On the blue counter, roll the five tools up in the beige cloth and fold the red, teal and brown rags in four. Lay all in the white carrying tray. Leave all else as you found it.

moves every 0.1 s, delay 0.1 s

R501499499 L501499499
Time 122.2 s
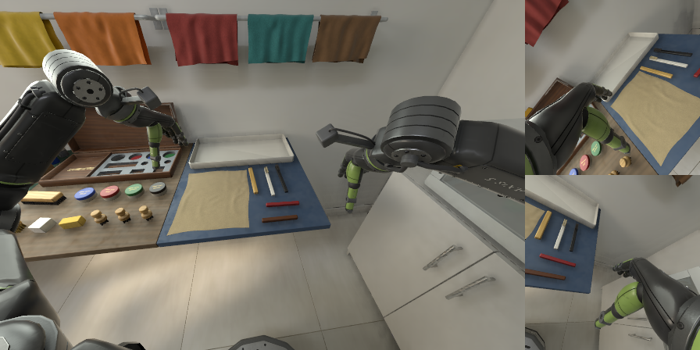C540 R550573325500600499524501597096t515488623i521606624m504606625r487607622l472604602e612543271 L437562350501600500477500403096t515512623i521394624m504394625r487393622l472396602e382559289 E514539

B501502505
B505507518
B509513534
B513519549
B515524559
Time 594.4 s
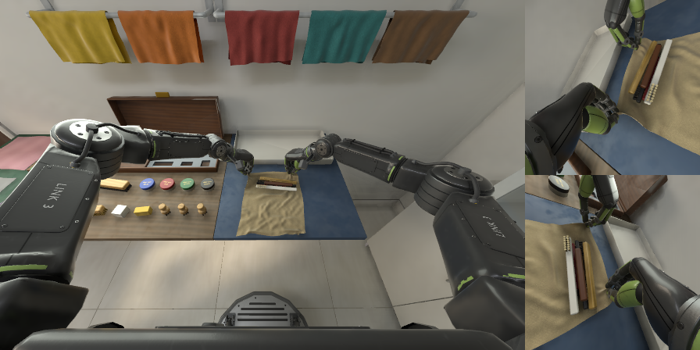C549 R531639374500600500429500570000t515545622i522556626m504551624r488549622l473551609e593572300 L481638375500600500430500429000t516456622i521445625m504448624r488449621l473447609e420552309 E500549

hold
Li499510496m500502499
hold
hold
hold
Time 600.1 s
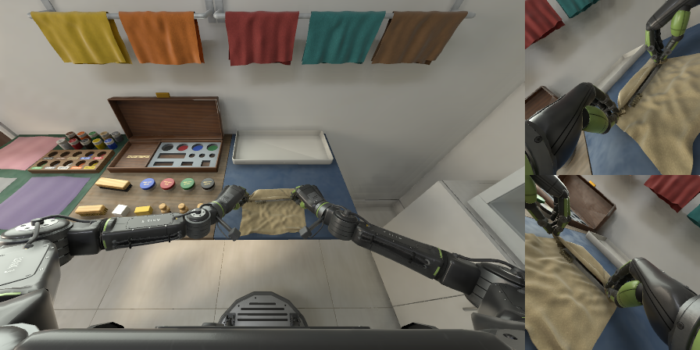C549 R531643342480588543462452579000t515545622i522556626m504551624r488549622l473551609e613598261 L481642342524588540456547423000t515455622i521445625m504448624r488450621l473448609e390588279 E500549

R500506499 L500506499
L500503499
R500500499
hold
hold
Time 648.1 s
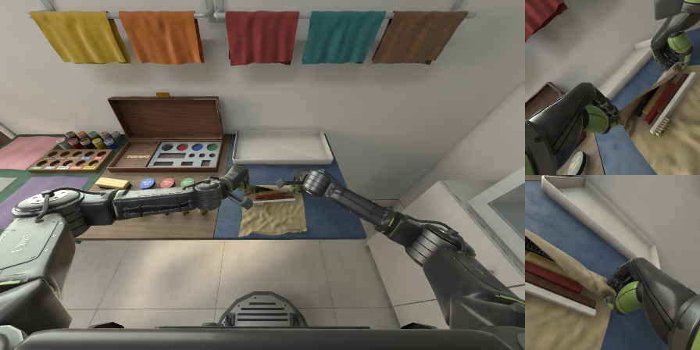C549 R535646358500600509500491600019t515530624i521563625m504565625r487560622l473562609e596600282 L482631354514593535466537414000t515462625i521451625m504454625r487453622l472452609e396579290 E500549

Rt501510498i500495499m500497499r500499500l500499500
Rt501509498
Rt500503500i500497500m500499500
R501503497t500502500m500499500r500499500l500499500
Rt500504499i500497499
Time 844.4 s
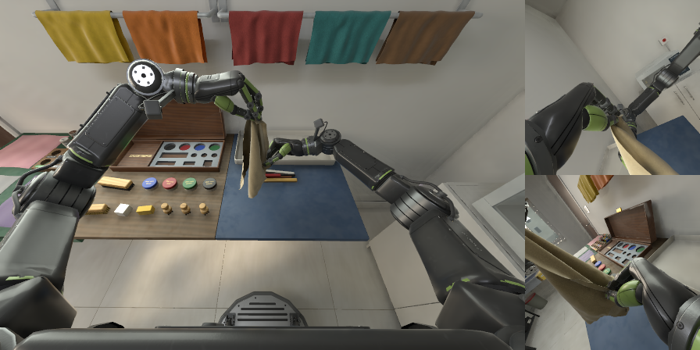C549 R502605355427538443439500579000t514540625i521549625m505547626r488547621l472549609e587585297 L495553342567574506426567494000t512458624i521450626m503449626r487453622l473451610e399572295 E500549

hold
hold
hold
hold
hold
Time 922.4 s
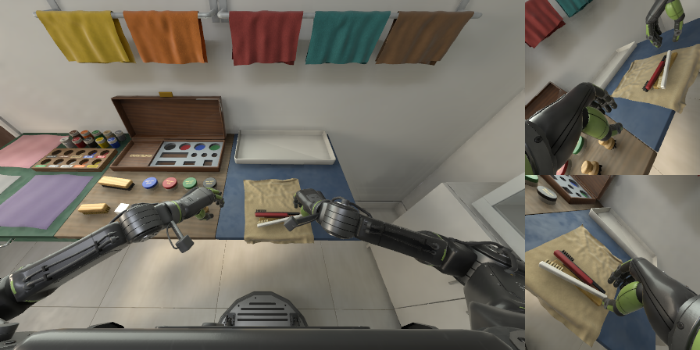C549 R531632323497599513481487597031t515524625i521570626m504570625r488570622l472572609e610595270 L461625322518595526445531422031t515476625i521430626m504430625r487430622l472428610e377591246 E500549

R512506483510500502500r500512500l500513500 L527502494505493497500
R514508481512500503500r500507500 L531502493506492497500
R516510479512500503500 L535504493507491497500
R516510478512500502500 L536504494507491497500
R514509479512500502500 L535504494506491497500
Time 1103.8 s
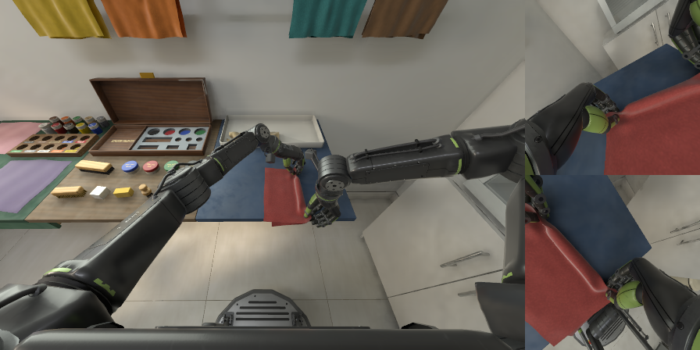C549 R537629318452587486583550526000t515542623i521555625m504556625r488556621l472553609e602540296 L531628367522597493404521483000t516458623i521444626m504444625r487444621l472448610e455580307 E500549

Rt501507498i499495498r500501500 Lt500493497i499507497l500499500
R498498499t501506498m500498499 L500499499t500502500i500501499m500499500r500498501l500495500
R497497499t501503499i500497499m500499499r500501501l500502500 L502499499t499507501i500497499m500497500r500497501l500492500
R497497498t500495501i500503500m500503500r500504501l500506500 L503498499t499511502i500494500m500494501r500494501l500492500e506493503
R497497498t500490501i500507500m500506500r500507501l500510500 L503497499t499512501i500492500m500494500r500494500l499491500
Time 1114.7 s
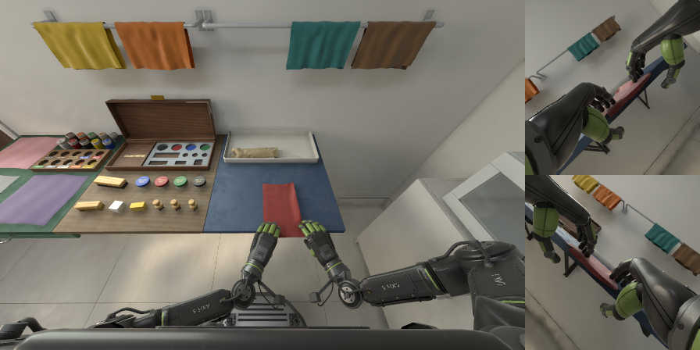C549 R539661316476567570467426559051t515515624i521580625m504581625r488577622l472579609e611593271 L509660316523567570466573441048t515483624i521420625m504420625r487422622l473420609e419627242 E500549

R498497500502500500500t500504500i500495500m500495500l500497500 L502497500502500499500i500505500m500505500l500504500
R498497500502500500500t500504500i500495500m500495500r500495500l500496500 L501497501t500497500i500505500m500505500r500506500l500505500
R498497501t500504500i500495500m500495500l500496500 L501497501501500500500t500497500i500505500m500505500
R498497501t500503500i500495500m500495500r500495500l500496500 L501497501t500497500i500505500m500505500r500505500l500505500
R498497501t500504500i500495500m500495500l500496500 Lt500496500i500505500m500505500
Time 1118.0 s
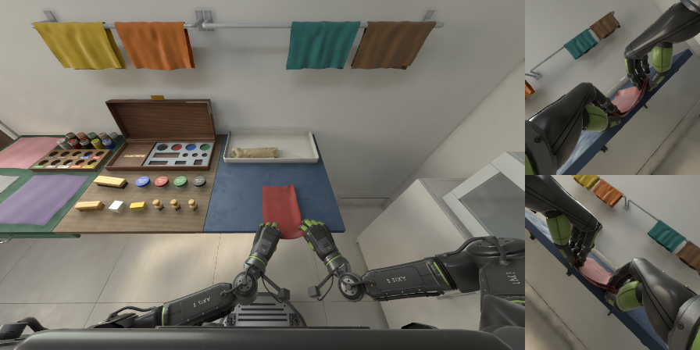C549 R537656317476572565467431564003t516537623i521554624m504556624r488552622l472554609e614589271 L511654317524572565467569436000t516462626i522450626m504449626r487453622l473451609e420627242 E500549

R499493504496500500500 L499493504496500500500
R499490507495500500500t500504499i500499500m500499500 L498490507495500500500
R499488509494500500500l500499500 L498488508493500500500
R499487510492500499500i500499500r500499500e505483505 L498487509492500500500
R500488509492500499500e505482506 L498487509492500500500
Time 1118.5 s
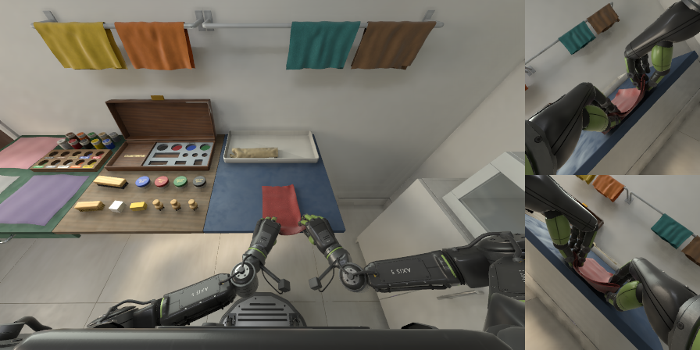C549 R536652320476578558467437570001t516539623i521554625m504556624r488552622l472554610e616585271 L511650320524578558467562429000t515462626i523450626m503450626r487453622l473451609e419626245 E500549

R499488508491500500500 L498488509491500500500
R499488508491500500500 L499488508491500500500
R499487509490500500500 L498488509490500500500
R498488509489500500500 L498488510489500500500
R498488511489500500500 L498488511489500500500
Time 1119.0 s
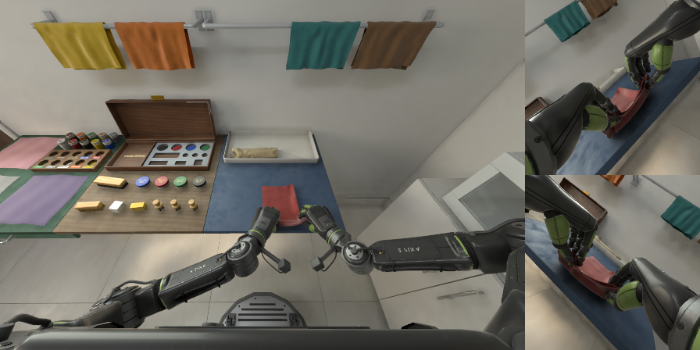C549 R536646324476587543467451580001t516539623i521554625m504555624r488551622l472553609e618576273 L510645325524587543466549419000t515462626i523450626m503450626r487453622l473451609e419624255 E500549

R498488511489499500500 L498488512489500500500
R498489511489499500500 L498489511489499500500
R498490511489500499500 L498490511489499500500
R498491511489500499500 L498492511489500500500
R498492511489500500500i500498499m500499500 L497493512489500500500
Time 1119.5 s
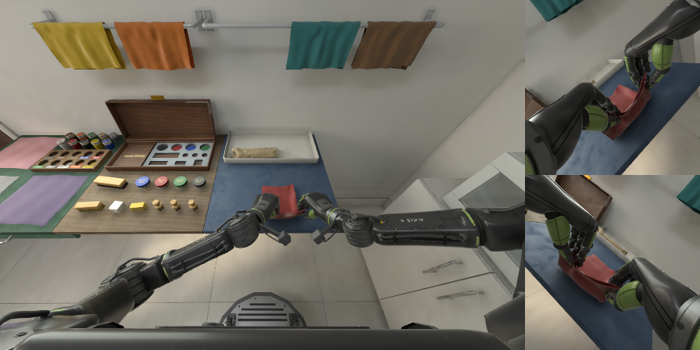C549 R535641330476594524466469589001t516539623i521554625m504555624r488551622l472553609e619566277 L510640330524594524467531411000t515462626i523450626m503450626r487453622l473451609e420620266 E500549

R497493512489500500500 L497493513489500500500
R498493512489500499500 L498493513490500500500e503488521
R498494512490500499500e491481514 L498494512490500500500
R498495512490500500500e490485513 L497495513490500500500
R498496512490500500500e489485514 L497496513490500500500
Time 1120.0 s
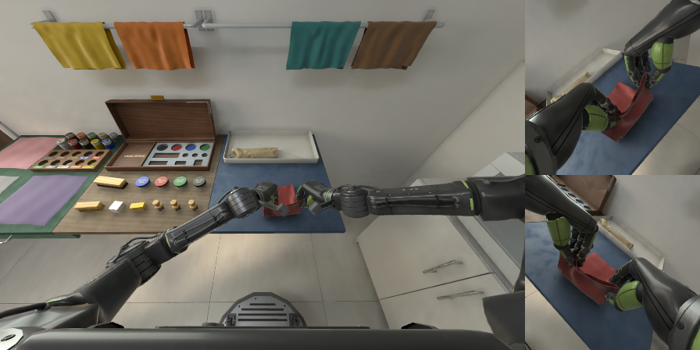C549 R535639336476597505466487593001t516539623i521554624m504555624r488551622l472553609e615556285 L509637336524597504467512407000t515462626i523450626m503450626r487453622l473451609e422615277 E500549

R498496512490500500500e486484515 L498497513490500500500e503494509
R498497513490500500500e484484516 L498498513490500500500e507490514
R498500512490500499500e481483517 L498500512490500500500
R498501513490501499500e477482519 L498500514491499500500
R498502513490501500500e474480519 L497502514490499500500
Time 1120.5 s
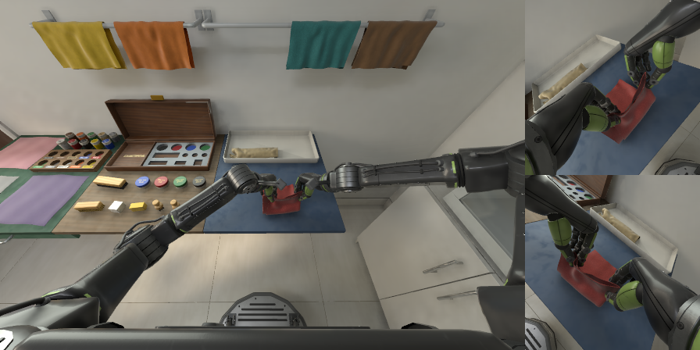C549 R534638343476596486466505594001t516539623i521554624m504555624r488551622l472553609e607547292 L508636343524596486467494406000t515462626i523450626m503450626r487453622l473451609e426609285 E500549

R498502513490500500500e473483518 L497503513491500500500
R498502513491500499500e481497513 L498503512492500500500
R497502512492500500500e494514506 L499503512491500500500
R498504510491500500500e500527503 L498504512491500500500
R499503507493500500500 L499502508494500500500
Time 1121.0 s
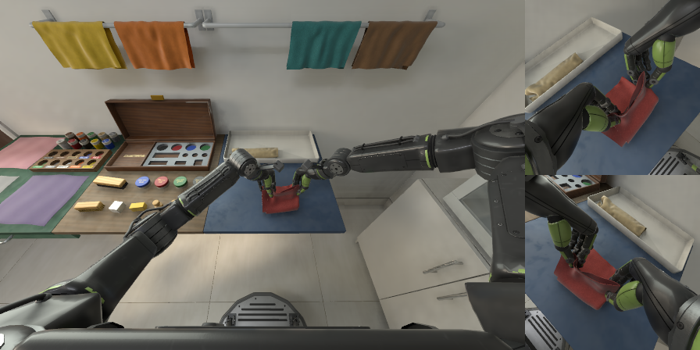C549 R534640350476592470467521592001t516539623i521554624m504555624r488551622l472553609e597543299 L508639350524592469467477408000t515462626i523450626m503450626r487453622l473451609e431605291 E500549

L499500503
hold
hold
hold
hold
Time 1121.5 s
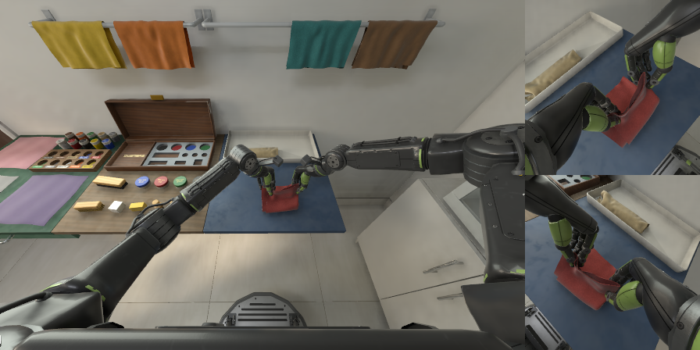C549 R533640351476591466467525591001t516539623i521554624m504555624r488551622l472553609e597548300 L508639351524591465467474409000t515462626i523450626m503450626r487453622l473451609e433603293 E500549

R500502504497500500500 L499503505498500500500
R499505508495500500500 L499506510495500500500
R499507511493500500500 L499508514493500500500
R499508513492500500500 L499508515493500500500
R499509512492500500500 L498508514493500500500
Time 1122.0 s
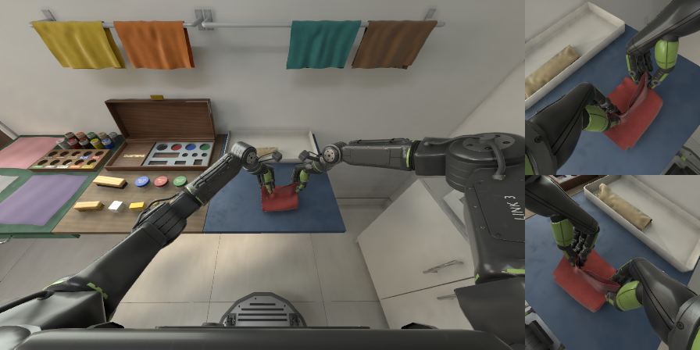C549 R533643355476588458467533588001t516539623i521554624m504555624r488551622l472553609e594553301 L508642356524588458467467412000t515462626i523450626m503450626r487453622l473451609e437601295 E500549

R499508510492500500500 L498508512493500500500
R499507508493500500500 L499508510494500500500
R499507507493500500500 L499508508496500500500
R499507506494500500500 L499508507496500500500
R499507505495500500500 L499508506496500501500
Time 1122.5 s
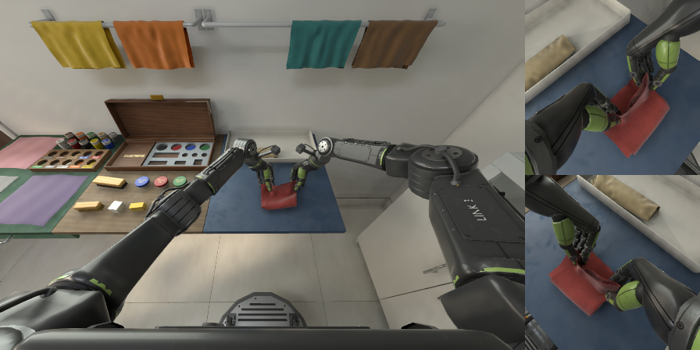C549 R533648360476580446466546582001t516539623i521554624m504555624r488551622l472553609e585563305 L507647362524582448466457416000t515462626i523450626m503450626r487453622l473451609e447594300 E500549

R499505504496501500500 L499506504497500501500e519480508
R499504502496501499500 L499504503498499500500e515482506
L498501501
hold
hold
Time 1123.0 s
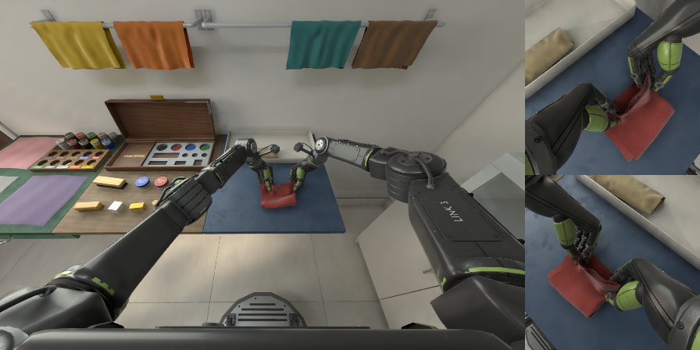C549 R533651362476577440467551579001t516539623i521554624m504554624r488551622l472553609e577569307 L507650364524579444467453418000t515462626i523450626m503450626r487453622l473451609e455587303 E500549

hold
hold
hold
L499498497
L498498496
L498498496
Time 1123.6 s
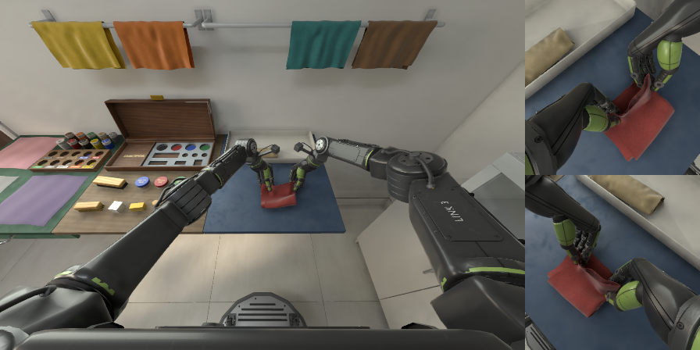C549 R533651362476577441467551580001t516539623i521554624m504554624r488551622l472553609e577569307 L508650364524580444467453418000t515462626i523450626m503450626r487453622l473451609e454587303 E500549

hold
hold
R500498498 L499497498
R500497498 L498496497t501485494i498507497m501503498r500498500l499498500
R500496497t500501500i499500500m500501500r500502500l500502500 L498496496501500500500t500496497i499498499m500495499r500492500l499492501
R500496496t500496501i500505501m500505501r500508500l500506500 L498497496t500499499i499496500m500495500l499493500e494499501
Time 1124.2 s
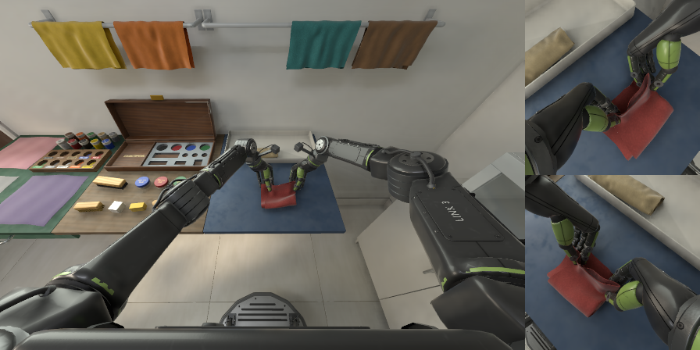C549 R533650362476577441467551580001t516538623i521554624m504554624r488551622l472553609e578568307 L507649364524580444467453418000t515462626i522450626m504450626r487453622l473451609e453588303 E500549

R500497496501499500500t499494501i500507501m500507501l500509500 L498497496t500507499i499486501m500488500r500490500l500488500e494497502
R500497497t499492501i500508501m500508501r500508499 L497496497501500500500t500506500i499491500m500493501r500493500l500495499e496499501
R500496497501500500500t500494501i500506500r500508500l500507500 L498496497t500509500i499491499m500491500r500491500l500493500
R501496498t500495500i500505500m500505500r500508500l500507500 L498496497501500500500t500505500i500497499m500496500l500494500
R501497499502500500500t500496500i500504500l500506500 L498498498502500500500t500505500i500496500m500495500r500493500l500492500
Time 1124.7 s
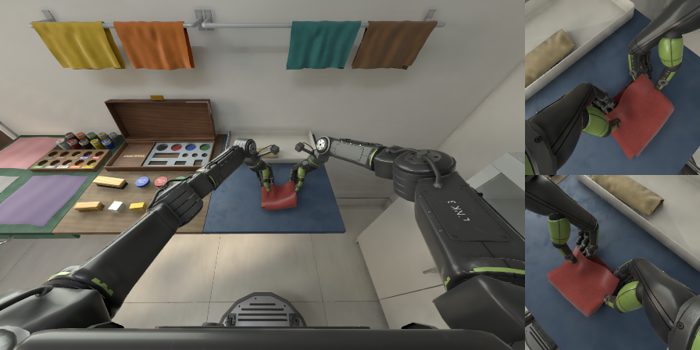C549 R534649361476578442467550580017t515531624i521563626m504563626r488562621l472563609e580567306 L507648363524580446467454417015t515467624i521437625m504439626r487440622l472439609e449589303 E500549

R500497501503500500500t500496500i500504500m500504500r500504500l500505500 L498498499504500500500t500505500i500496500m500495500r500494500l500493500
R500497503504500500500t500497500 L498497502507500500500
R501497504505500500500t500496500i500504500m500504500r500504500l500504500 L497497504508500499500t500505500i500496500m500496500r500496500l500496500
R501497505507500500500 L498498504509501499500
R501497506508500500500t500495500i500504500m500504500r500505500l500505500 L498498503510500500500t500505500i500496500m500496500r500496500l500496500
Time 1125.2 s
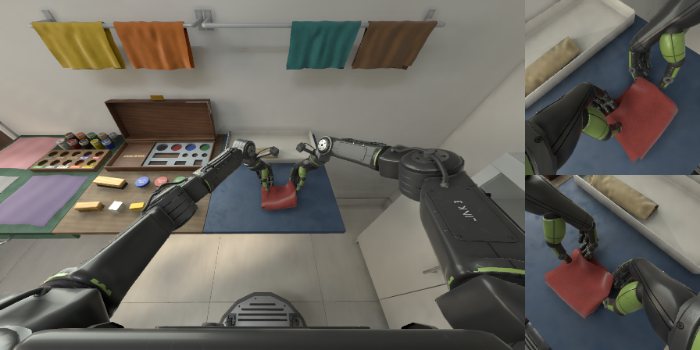C549 R534649363476581446467545583028t515526624i521568625m504569626r488569622l472571610e582566306 L506648364524585453467462414028t515475624i521431625m504431625r487431622l472429609e444592302 E500549

R501496506509500500500i500503500m500503500r500503500 L498497504511500500500
R502495506510500500500t500495500i500504500m500505500r500504500l500505500 L497496504511500500500t500505500i500495500m500495500r500495500l500495500
R502495504511500500500i500503500m500503500r500503500e509491497 L497495503511500500500
R501493501512500500500t500496500i500504500m500504500r500504500l500503500 L497493501511500500500t500504500i500496500m500496500r500496500l500496500
R501489498513501500500 L497490497511500499500
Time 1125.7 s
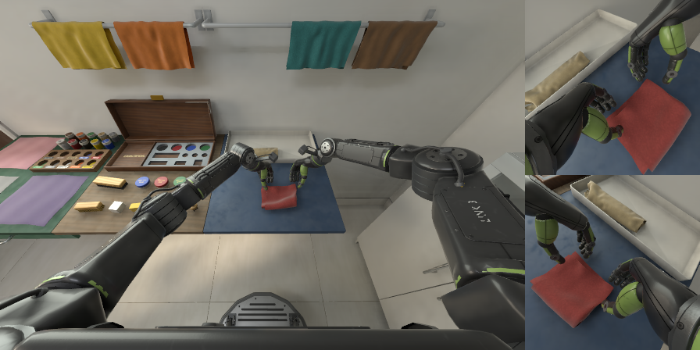C549 R536648367476589461466530589040t515519624i521574625m504575626r488575622l472578610e587563304 L505647368523593471467480408041t515481624i521425625m504425625r487425622l472423609e437595299 E500549

R501486494513500500500t500497500i500503500m500503500r500503500l500503500 L497486494511500499500t500503500i500497500m500497500r500497500l500497500
R501483491512500499500 L497482491511500500500
R501481491511500499500t501498500i500502500m500502500r500502500e514481492 L498481490510500500500t501502500i500498500m500498500r500498500l500498500
R501482492510500500500l501501500e513486492 L498482492508501500500e486500497
R500485493508500501500e509488494 L498486494506501500500e489498498
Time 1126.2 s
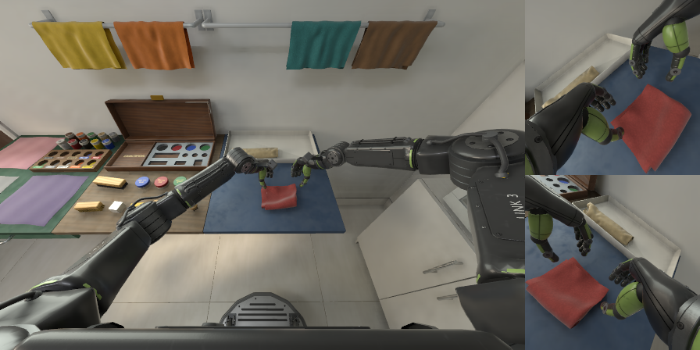C549 R537640366477596483467508594048t515516624i521578625m504579626r488579622l472581610e596551301 L504640366524597491467499406049t515485624i521421625m504421625r487421622l472419609e427599295 E500549

R499491495t500499500 L498491497504500499500
R499497497501500500500 L499497498
L499499499500500500500
hold
hold
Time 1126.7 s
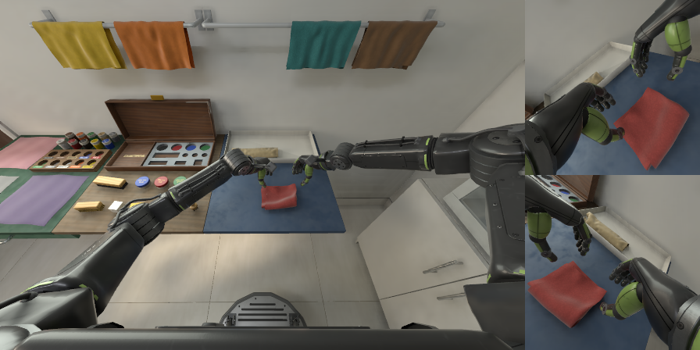C549 R537636364476597490467501594050t515514624i521579625m504579626r488580622l473582610e599547299 L503636365524597497467505406050t515485624i521421625m504421625r487420622l472418609e424599294 E500549

hold
R499498497 L500499499
hold
hold
hold
R505493498502501500500t500505500i500495500m500495500r500495500l500497500e507501495 L500498495500499501500i500501500m500501500r500501500l500501500
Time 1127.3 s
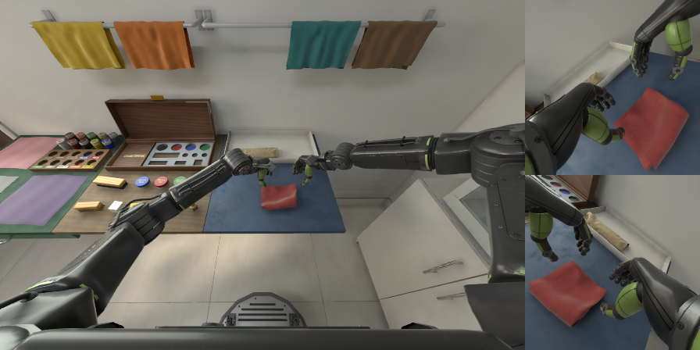C549 R537636364476597490467501594050t515514624i521579625m504579626r488580622l473582610e599547299 L503636365524597497467505406050t515485624i521421625m504421625r487420622l472418609e424599294 E500549

R512486497504501499500e516502488 L501497491500497502500t500499500r500502500l500502500
R519480497505502499500t500505500i500495500m500495500r500495500l500497500e524505481 L502497487500496503500t500494500i500503500m500502500
R522477496505502499500t500502500i500499500m500499500l500496500e524504480 L502497486501496503500t500497500m500502500r500502500l500502500
R525475497506502499500t500507499i500496499m500498499e521496480 L502496486501496503500t500496500i500502500
R524474498506502499500t500501500i500498500 L501498486500495503500t500501500i501500500r500502500l500502500
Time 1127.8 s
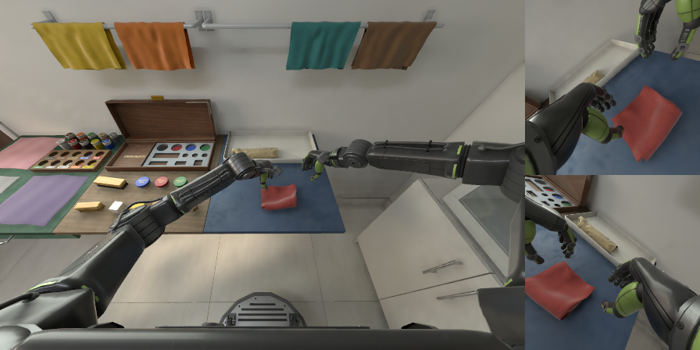C549 R546628364477597499469494595039t515520624i521574625m504574626r488574622l473577610e608549291 L504636360520598499472505404044t515482624i521424625m504423625r487423622l472421609e424600293 E500549

R522473497506502499500t500506499i500496499m500497499 L501499486500495503500t500496500i500502500m500502500
R519469497507503499500t500498500i500501500m500500501 L502497487500495503500t500501500i500500501m500501500l500502500
R515470497507503499500 L503499486500494503500t500496500i500503500m500502500r500501500l500501500
R509471497507502499500t500497501 L505500487500494503500t499500500i500501500m500501500r500501500l500501500
R503471497506502499500 L507501487500493503500m500501500
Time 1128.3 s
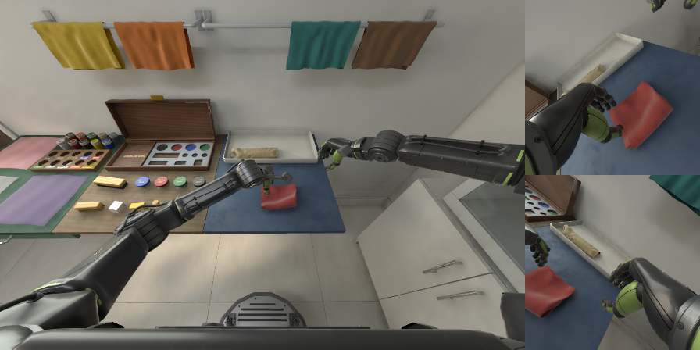C549 R557612364479597512474482595036t515522624i521572625m504573626r488574622l473576610e618545280 L505635353514599501482503402039t515479624i521426626m504425625r487424622l472423609e426602292 E500549

R499470496506503500500 L509503488500492504500t500501500i500501500m500501500r500501500l500501500
R496469495506503500500e504494492 L511504487500492504500
R494468494507502500500e503493493 L512505488500492503500t500499500r500501500l500501500
R493467493507502500500 L512506489500493503500t500499500m500501500
R492467492507503500500 L510506490500493503500i500501500r500501500l500501500
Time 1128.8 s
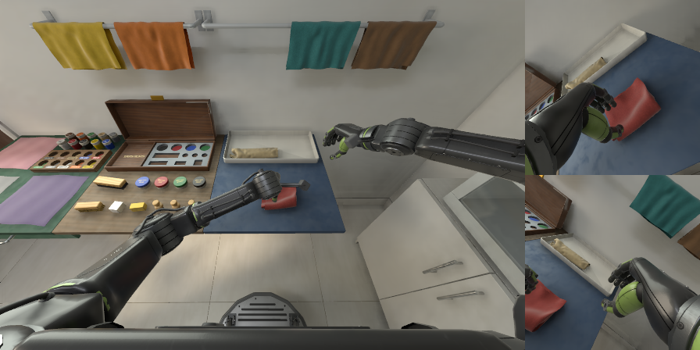C549 R556596362480595525478471593037t515521625i521572625m504573626r488574622l473576610e622542273 L511638347508600502497502400038t515480624i521427626m504426625r487426622l473424609e435605292 E500549

R491466492507503500500 L508507491500494503500
R491466492506503500500 L507507492500495503500t500499500
R490466491505503500500 L505508493500496502500t500499500
R489465491505502500500 L504510494500497502500t499500500
R488466492505502500500e497488500 L502511496500497502500t500501500e508501500
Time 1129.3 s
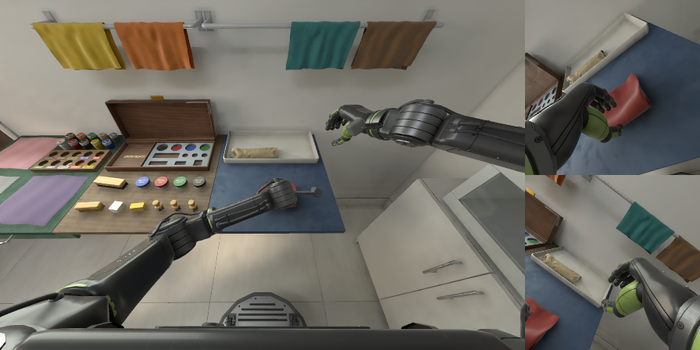C549 R552578359482591537484460590037t515521625i521572625m504573626r488574622l473576610e623540270 L515643343502600502507502400036t515479624i521428626m504427625r487426622l473424609e443607290 E500549

R488467493505503500500 L502511496500497502500t500501500m500501500r500501500l500501500
R486466493504503500500 L501511497t501500500
R484464493503503500500 L501511497500499500500t500499500
R480463493503503501500 L500510498
R478462493503503501500e487478510 L499508498500500500500
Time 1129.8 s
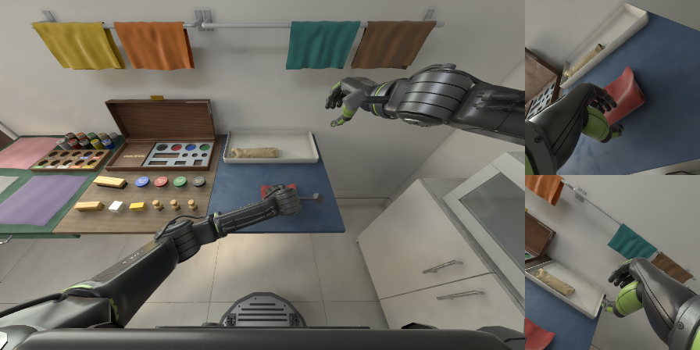C549 R545559356483588545489453588037t515521625i521572625m504573626r488574622l473576610e621533271 L516649342500600502510502401036t515479624i521428626m504428625r487427622l473425609e446609289 E500549

R478463493502503501500 L499506499
R479466494502503501500 L499505499
R482472495502503501500 L499505499
R486479495 L499504499
R492488497501501500500
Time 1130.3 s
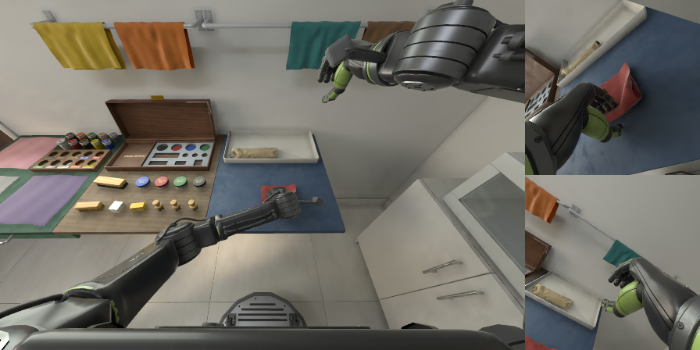C549 R535542353484586549494449586037t515521625i521572625m504573626r488574622l473576610e614523276 L517653342500600502510502401036t515478624i521428626m504428625r487427622l473425609e447610288 E500549

R497496498
R499499499
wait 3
R498499499 Lm501499500
R498499500
hold
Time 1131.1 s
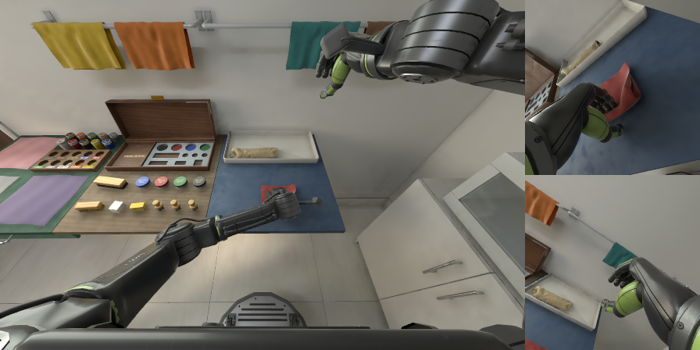C549 R534540353485585550495449586037t515521625i521572625m504573626r488574622l473576610e612521277 L517653342500600502510502401036t515478624i521428625m504428625r487427622l473425609e447610288 E500549

hold
hold
L499500499501500500500t500497500i500502500m499500500r500506500l500506500
L499501500502500500500t501493499i500504499m499502500
L499501500503500500500t500498500i500502500m500501500
L499501500503500500500t500494499i500504500m500502500r500502500l500502500
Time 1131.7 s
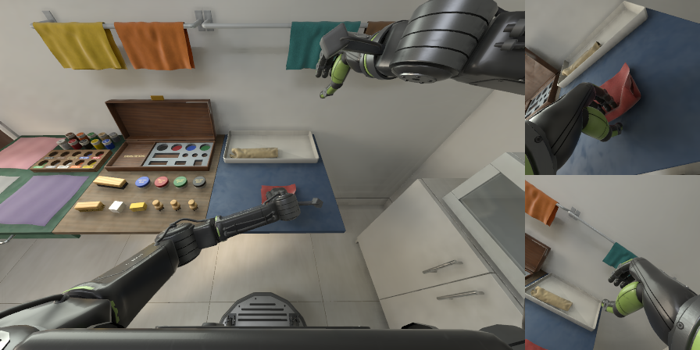C549 R534540353485585550495449586037t515521625i521572625m504573626r488574622l473576610e612521278 L516654342500600504510504401030t515474624i521430625m504429625r487433622l473431609e447610288 E500549

L499501501502500500500t500501500i500499500m500499500
L499501501502500500500t500495499i500502499m500501500r500501500l500502500
L499501501t501491498i500504499m500503500r500502500
L499501502501500500500m500503500
L499501503502500500500t501491498i500505499m500503499
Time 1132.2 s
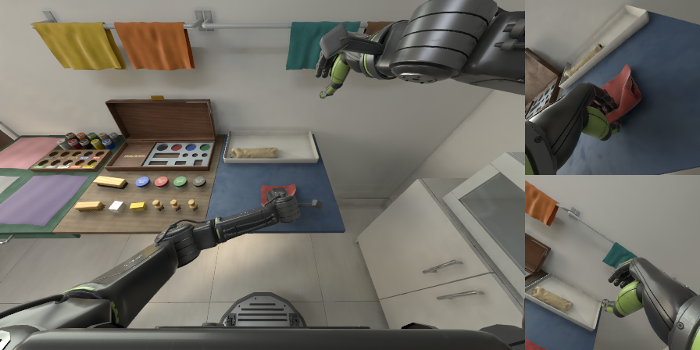C549 R534540353485585550495449586037t515521625i521572625m504573626r488574622l473576610e612521278 L516654343499600508510508401020t516468623i521433624m504432625r488435622l473433609e446610287 E500549

L499500502t500493498i499505499m500502499r500501500l500502500
L499500501501500500500m500502500r500502500
L499500501502500500500t500496499
L499500501t500496499i500503500l500501500
L499499501502500499500m500501500r500501500l500502500
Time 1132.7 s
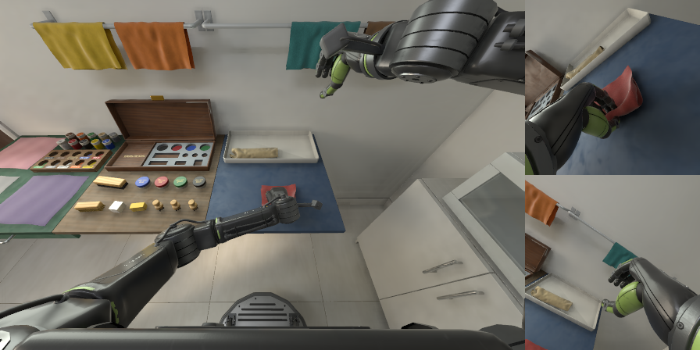C549 R534540353485585550495449586037t515521625i521572625m504573626r488574622l473576610e612521278 L516654345499599511510511401011t516462621i520437624m504436624r488437622l473435609e446610287 E500549

L499499502t500495499i500504500m500501500r500501500
L499500501502500500500m500502500r500502500l500502500
L499499501t501494499i500504499
L499499500501500500500i500504499m500502500r500502500l500501500
Lt501493498l500501500
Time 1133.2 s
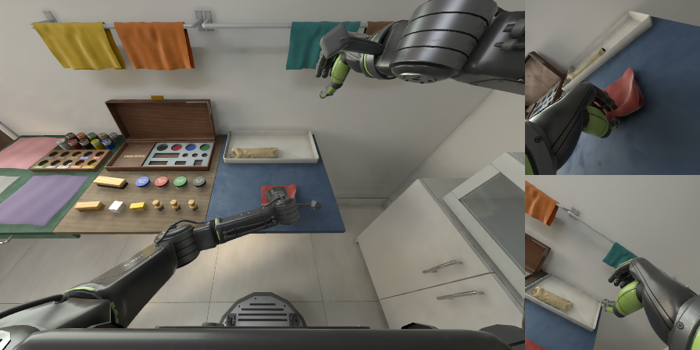C549 R534540353485585550495449586037t515521625i521572625m504573626r488574622l473576610e612521278 L516654346499599514511514402010t515462622i521438624m504437624r488439622l473437609e446611287 E500549

Lt501493498i500505499m500502500r500502500l500502500
hold
hold
Lt501492498i500505499m500502500
Lr500501500
Li500506499l500501500
L499499499t501491497m500503499r500502500l500502500
Li499507498
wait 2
L499497500m500502500
L499495501501500500500
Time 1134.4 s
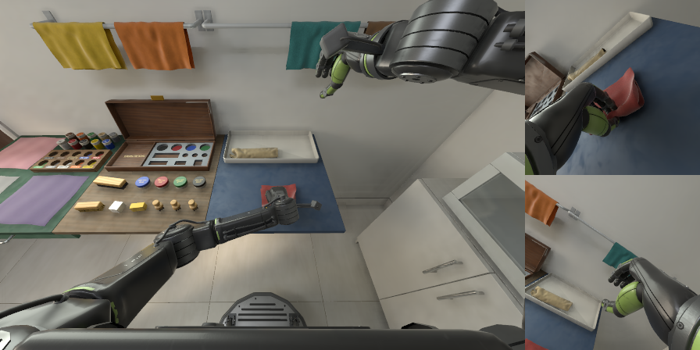C549 R534540353485585550495449586037t515521625i521572625m504573626r488574622l473576610e612521278 L516654346499599514511514402007t514462623i520439625m504440624r488443622l473441609e446611287 E500549

L499493501
L499492501502500500500t502491497
L499490502502500500500m500502499
L499488503502500500500r500501500e498495506
L498485506503501499500l499501500
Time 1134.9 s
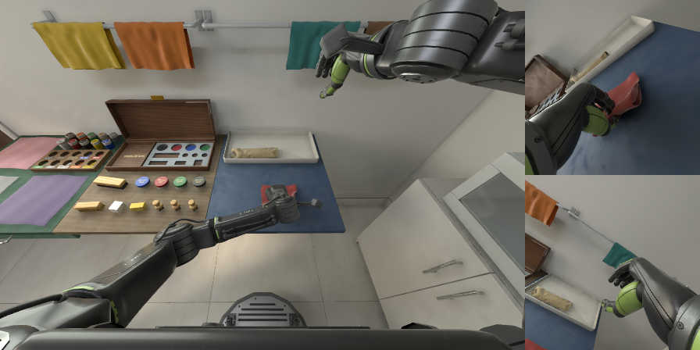C549 R534540353485585550495449586037t515521625i521572625m504573626r488574622l473576610e612521278 L516651347499599516510516402003t514459622i520441624m504440625r488443622l473441609e446610288 E500549

L497482509503501499500
L497478511503501499500
L497475513503502498500
L496474514503502498500
L496474514503502499500
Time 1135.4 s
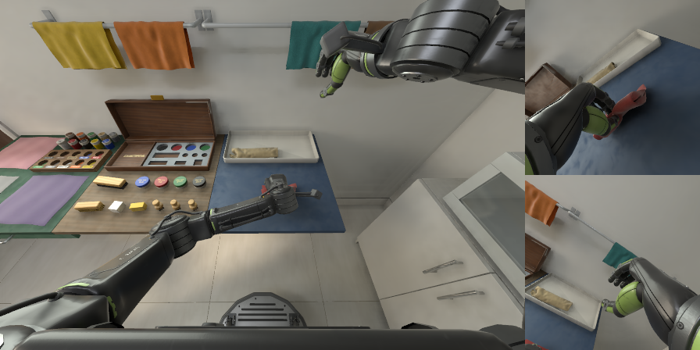C549 R534540353485585550495449586037t515521625i521572625m504573626r488574622l473576610e612521277 L515640352502598522508522403003t515459622i520441624m504440624r488444622l472442609e443606291 E500549

L495473513503502500500e494487511
L493473511503503500500e492487510
L490472511503503500500e490488508
L489472511503503500500e489488508
L489474510503502500500e489488508
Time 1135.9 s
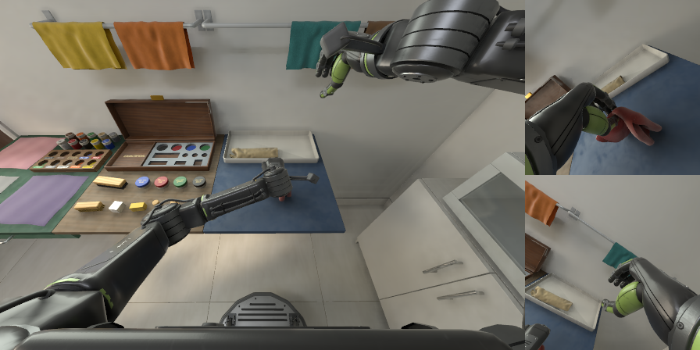C549 R534540353485585550495449586037t515521625i521572625m504573626r488574622l473576610e612521277 L512626360504596527504527404003t515459622i520441624m504440624r488444622l472442609e439600296 E500549

L490475509503502499500
L491479507502502500500
L493484504501502500500
L495491502501501500500
hold
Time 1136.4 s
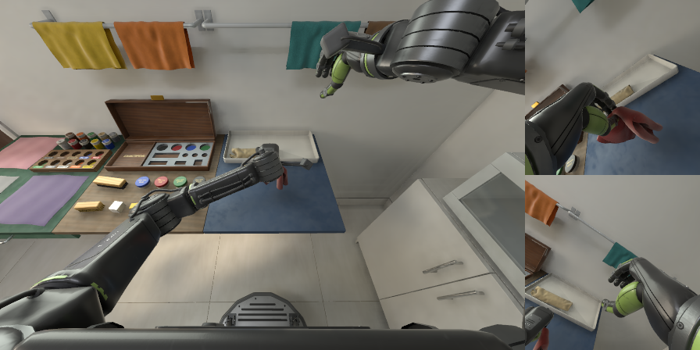C549 R534540353485585550495449586037t515521625i521572625m504573626r488574622l473576610e612521277 L508614364505595530500531405003t515459622i520441624m504440624r488444622l472442609e435595299 E500549

L499499499
hold
hold
hold
hold
